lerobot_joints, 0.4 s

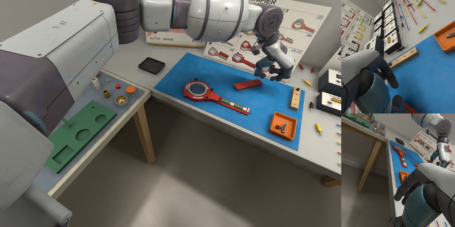R joints 60 90 -43 116 128 -50 -59, 541 -378 68, 1 19 -98, 39 90 18, 38, tips 21 29 153, 30 87 155, 6 87 154. L joints 116 22 -96 76 101 -46 -35, 852 -89 56, 17 3 -99, -16 99 0, 8, tips 24 -38 133, 26 -78 136, 9 -54 93. Torso joints 420. Base. Camera 208 34 500, 53 27 -80, 46 -89 0
{"right_j1.pos": 59.7, "right_j2.pos": 90.5, "right_j3.pos": -43.4, "right_j4.pos": 115.7, "right_j5.pos": 127.9, "right_j6.pos": -49.9, "right_j7.pos": -59.5, "right_grip.pos": 32, "right_thumb_x.pos": 21.3, "right_thumb_y.pos": 28.8, "right_thumb_z.pos": 153.3, "right_index_x.pos": 29.6, "right_index_y.pos": 87.1, "right_index_z.pos": 154.8, "right_middle_x.pos": 5.7, "right_middle_y.pos": 87.1, "right_middle_z.pos": 154.5, "left_j1.pos": 116.2, "left_j2.pos": 21.8, "left_j3.pos": -95.9, "left_j4.pos": 76.1, "left_j5.pos": 100.8, "left_j6.pos": -46.4, "left_j7.pos": -34.6, "left_grip.pos": 6, "left_thumb_x.pos": 24.1, "left_thumb_y.pos": -38.2, "left_thumb_z.pos": 132.8, "left_index_x.pos": 26.1, "left_index_y.pos": -78.0, "left_index_z.pos": 135.6, "left_middle_x.pos": 9.0, "left_middle_y.pos": -54.5, "left_middle_z.pos": 92.7, "t1.pos": 419.9, "forward.pos": 0.0, "left.pos": 0.0, "turn_left.pos": 0.0}

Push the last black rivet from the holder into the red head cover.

{"right_j1.pos": 59.6, "right_j2.pos": 90.5, "right_j3.pos": -43.5, "right_j4.pos": 115.7, "right_j5.pos": 128.0, "right_j6.pos": -49.7, "right_j7.pos": -59.7, "right_grip.pos": 32, "right_thumb_x.pos": 21.7, "right_thumb_y.pos": 29.4, "right_thumb_z.pos": 153.6, "right_index_x.pos": 29.6, "right_index_y.pos": 87.6, "right_index_z.pos": 154.8, "right_middle_x.pos": 5.7, "right_middle_y.pos": 87.3, "right_middle_z.pos": 154.5, "left_j1.pos": 114.7, "left_j2.pos": 8.8, "left_j3.pos": -93.8, "left_j4.pos": 60.4, "left_j5.pos": 103.2, "left_j6.pos": -48.7, "left_j7.pos": -40.3, "left_grip.pos": 7, "left_thumb_x.pos": 24.2, "left_thumb_y.pos": -37.5, "left_thumb_z.pos": 132.9, "left_index_x.pos": 25.9, "left_index_y.pos": -77.8, "left_index_z.pos": 135.5, "left_middle_x.pos": 9.0, "left_middle_y.pos": -54.5, "left_middle_z.pos": 92.8, "t1.pos": 420.9, "forward.pos": 0.0, "left.pos": 0.0, "turn_left.pos": 0.0}
